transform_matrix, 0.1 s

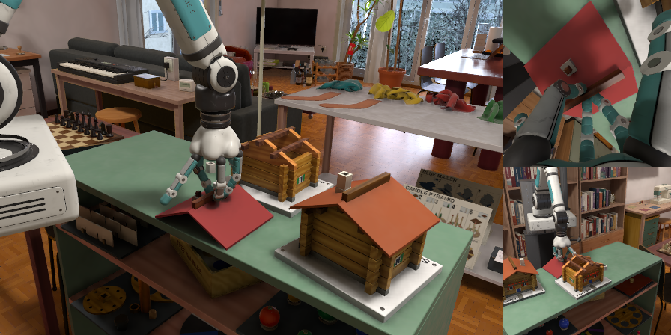R 456 42 63, 0 0 -100, 38 -93 0, 11, tips 0 -15 147, 113 -36 129, 7 10 147, -7 10 147, -111 -36 131. Base. Camera 87 -694 470, 49 78 -39, 85 -52 3
matrix: 0.926 0.378 -0.003 0.456 0.378 -0.926 -0.001 0.042 -0.003 0.000 -1.000 0.063; gripper: 0.011; thumb: 0.000 -0.015 0.147; index: 0.113 -0.036 0.129; middle: 0.007 0.010 0.147; ring: -0.007 0.010 0.147; little: -0.111 -0.036 0.131
base: 0.000 0.000 0.000

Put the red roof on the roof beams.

matrix: 0.926 0.378 -0.003 0.456 0.378 -0.926 -0.001 0.042 -0.003 0.000 -1.000 0.067; gripper: 0.000; thumb: 0.000 0.004 0.137; index: 0.107 -0.034 0.134; middle: -0.001 -0.001 0.139; ring: 0.000 0.001 0.139; little: -0.108 -0.035 0.134
